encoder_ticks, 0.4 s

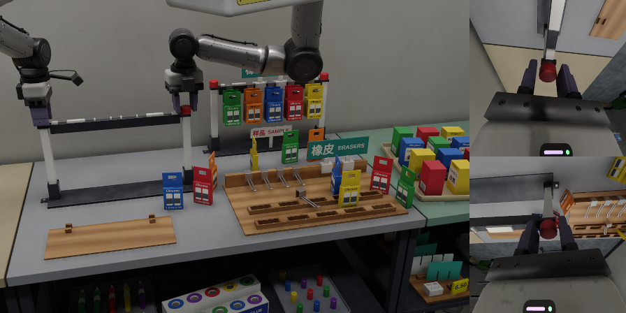R joints 9 20 -48 113 20 -103 78, 320 -88 1096, 1 0 -100, -42 -91 0, 36. L joints 64 37 -101 83 71 -62 -74, 517 231 1096, 0 0 -100, -81 59 0, 36. Torso joints 716. Base. Camera -715 779 1583, 63 -65 -43, -72 -70 0
2148,2274,1500,3339,2275,871,2935,36,2779,2474,897,2993,2854,1345,1210,36,716,0,0,2048

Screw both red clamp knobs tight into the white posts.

2279,2357,1330,3337,2395,945,2453,36,2731,2478,973,2992,2818,1306,1778,36,718,0,0,2048
